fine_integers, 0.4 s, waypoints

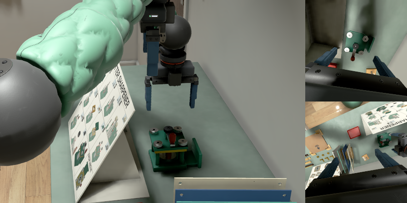R 722 -86 442, 0 0 -100, 0 100 0, 110. L 802 179 192, 0 0 -100, 100 9 0, 110. Camera 646 -1041 845, 8 88 -46, 100 -8 2
72212,-8586,44241,-4,-31394,20,11000,80176,17924,19211,-21203,-23111,14,11000

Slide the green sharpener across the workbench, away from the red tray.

72175,-8450,44274,-17,-31411,19,11000,80199,18096,17611,-21193,-23180,9,11000
